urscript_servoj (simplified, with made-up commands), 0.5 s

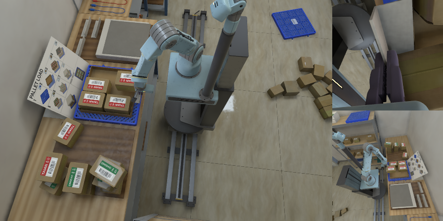R joints -60 30 -23 138 32 17 91, 333 222 127, 7 0 -100, 100 -2 7, 2. Torso joints 592. Base. Camera 122 854 1391, 3 -39 -92, -99 -10 0
servoj([-1.0397, 0.5228, -0.3989, 2.4001, 0.5643, 0.2894, 1.5959])
rq_move(248)
set_torso([0.592])
set_base([0.000, 0.000, 0.0000])

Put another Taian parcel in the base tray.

servoj([-1.0471, 0.5224, -0.4057, 2.4012, 0.5619, 0.2877, 1.6006])
rq_move(255)
set_base([0.000, -0.007, 0.0000])
